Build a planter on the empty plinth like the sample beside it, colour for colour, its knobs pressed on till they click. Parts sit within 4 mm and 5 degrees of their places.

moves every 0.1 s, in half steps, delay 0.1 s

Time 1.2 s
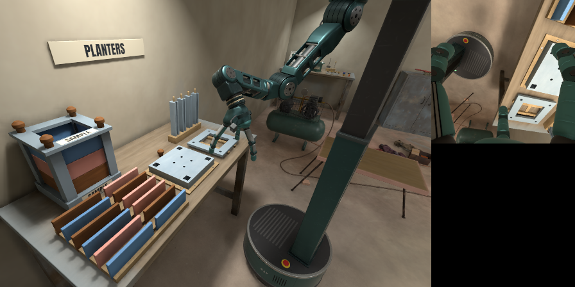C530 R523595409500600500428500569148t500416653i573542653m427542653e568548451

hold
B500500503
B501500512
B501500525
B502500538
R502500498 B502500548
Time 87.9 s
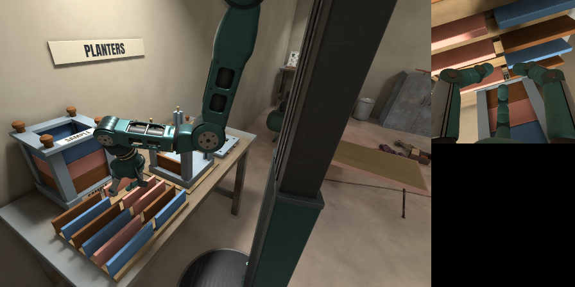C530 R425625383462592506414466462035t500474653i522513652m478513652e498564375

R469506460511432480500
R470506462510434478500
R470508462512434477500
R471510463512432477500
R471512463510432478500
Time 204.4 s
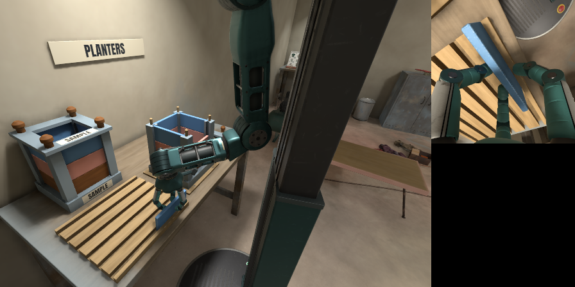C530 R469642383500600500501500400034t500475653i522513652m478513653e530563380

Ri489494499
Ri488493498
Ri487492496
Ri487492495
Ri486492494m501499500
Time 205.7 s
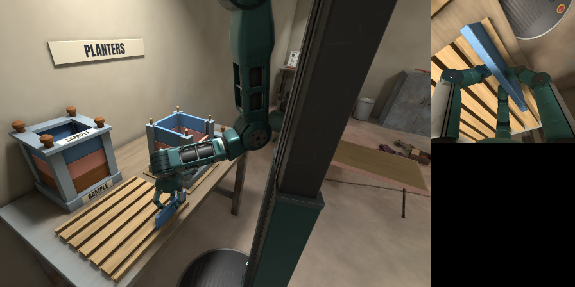C530 R469642383500600500501500400024t500476652i510506652m479512653e530563380

R495432508502498499500
R492414514504494495500
R485398523505490492500
R480388533505488492500
R478386541506486494500
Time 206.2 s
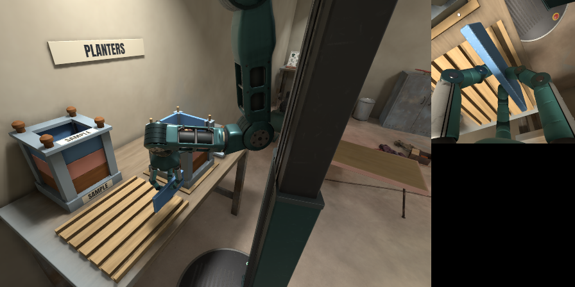C530 R466619388503600503506502400024t500476652i510506652m479512653e531563379

R478388545506484494500
R478390550504484495500
R481392555504486495500
R486398566505488497500
R492408577503490498500
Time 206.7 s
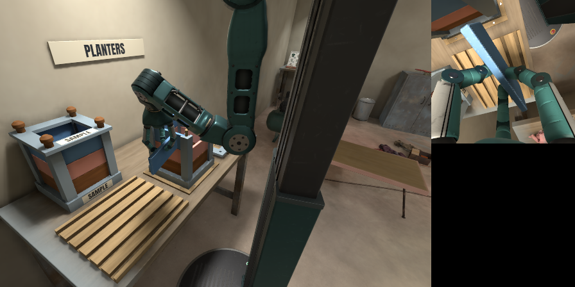C530 R461588402506600507520506402024t500476652i510506652m479512653e520565376

R505428592500496496500
R520446604496504498500
R537462610494510501500
R553474610492514507500
R570480603492514510500
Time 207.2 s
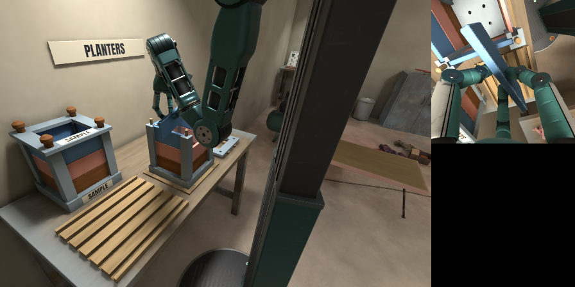C530 R466572429506600503518502402024t500476652i510506652m479512653e502564382

R582482588493514511500
R593494564495514508500
R596510536494514501500
R572532508501512497500
R540546493508510498500
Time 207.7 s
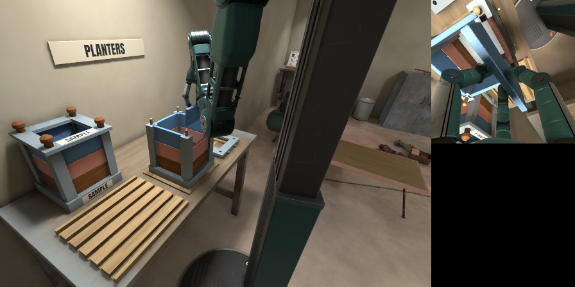C530 R489571447499600496504496400024t500476652i510506652m479512653e505563393

R503534498
R479514508504502500500
R478504510
hold
hold
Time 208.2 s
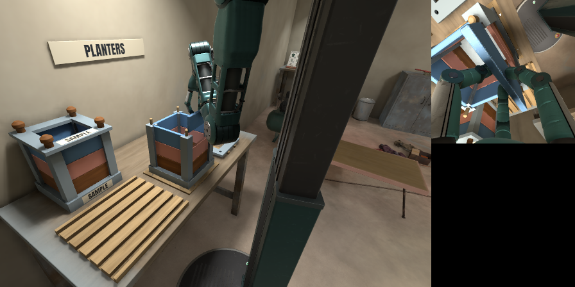C530 R489577447500600500501500400024t500476652i510506652m479512653e509564385

hold
hold
hold
R500500500
R500500500
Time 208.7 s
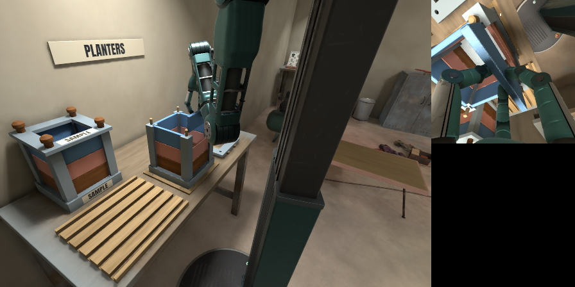C530 R489577447500600500501500400024t500476652i510506652m479512653e509564385

hold
hold
R501500497497498499500
R499502498495498499500
R497506499495498499500
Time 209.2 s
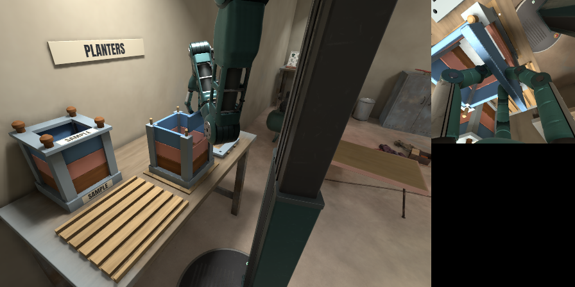C530 R489578447500600499502499400024t500476652i510506652m479512653e509564385

R498510501
R500512500
R500510500
R499510498
R499510498
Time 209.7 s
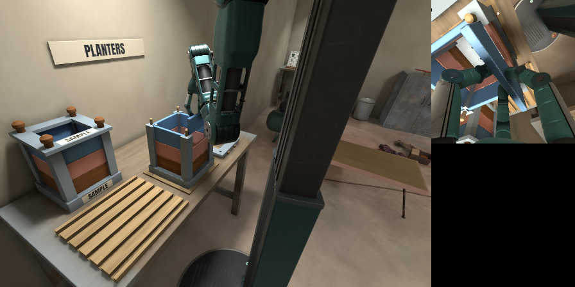C530 R489580447501600497502497400024t500476652i510506652m479512653e509565385

R500508500
hold
hold
hold
R500516500
R498534501
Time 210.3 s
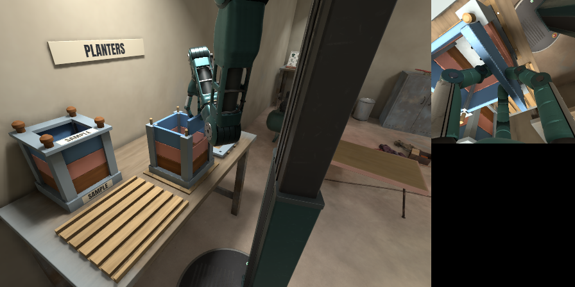C530 R489582447501600497502497400024t500476652i510506652m479512653e509565384

R498546501
R498552501
R500546500
R499536498
R500526500
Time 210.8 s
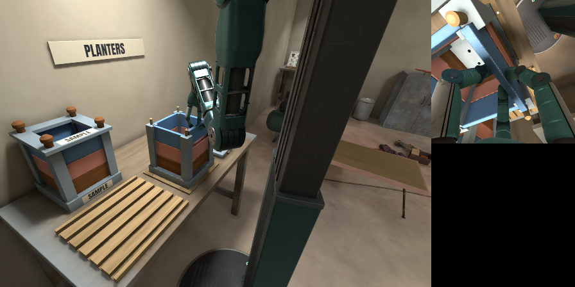C530 R489594447501600496503496400024t500476652i510506652m479512653e512565377

R500516500
R500506500
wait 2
R500502500t500501500i494496497m501500500
Rt500501500i499500500
Rt500499500i501500500m499500500
Rt500498500i501501500m498501500
Rt500497500i501501499m497501500
